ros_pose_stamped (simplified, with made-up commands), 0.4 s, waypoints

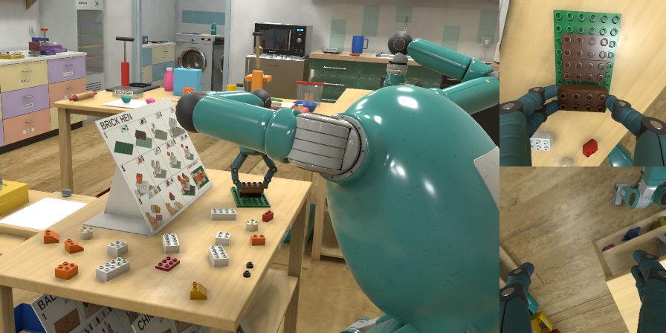R 248 -461 944, 0 1 -100, 0 100 1, 126, tips 0 -75 146, 12 74 147, -12 74 147. L 474 -71 777, 2 0 -100, -69 -72 -1, 57, tips 0 37 145, 12 -38 147, -12 -38 147. Base. Camera -402 1117 1251, 58 -77 -28, -79 -61 5
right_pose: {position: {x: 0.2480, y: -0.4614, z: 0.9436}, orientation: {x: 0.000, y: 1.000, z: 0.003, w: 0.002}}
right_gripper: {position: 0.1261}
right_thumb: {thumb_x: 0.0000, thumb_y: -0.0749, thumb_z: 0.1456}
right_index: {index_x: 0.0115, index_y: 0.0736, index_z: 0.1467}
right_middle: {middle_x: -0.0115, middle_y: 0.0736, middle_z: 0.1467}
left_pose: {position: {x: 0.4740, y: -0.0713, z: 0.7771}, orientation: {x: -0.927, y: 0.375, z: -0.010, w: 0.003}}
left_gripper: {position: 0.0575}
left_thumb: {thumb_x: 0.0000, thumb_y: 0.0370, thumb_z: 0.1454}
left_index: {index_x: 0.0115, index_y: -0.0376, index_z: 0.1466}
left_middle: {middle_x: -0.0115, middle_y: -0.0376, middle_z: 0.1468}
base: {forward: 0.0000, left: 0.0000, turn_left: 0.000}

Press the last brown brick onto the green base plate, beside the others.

right_pose: {position: {x: 0.2480, y: -0.4615, z: 0.9435}, orientation: {x: 0.000, y: 1.000, z: 0.003, w: 0.002}}
left_pose: {position: {x: 0.4752, y: -0.0731, z: 0.7562}, orientation: {x: -0.927, y: 0.375, z: -0.010, w: 0.005}}
left_gripper: {position: 0.0426}
left_thumb: {thumb_x: 0.0000, thumb_y: 0.0122, thumb_z: 0.1387}
left_index: {index_x: 0.0115, index_y: -0.0167, index_z: 0.1427}
left_middle: {middle_x: -0.0115, middle_y: -0.0166, middle_z: 0.1428}
base: {forward: -0.0001, left: 0.0001, turn_left: 0.000}
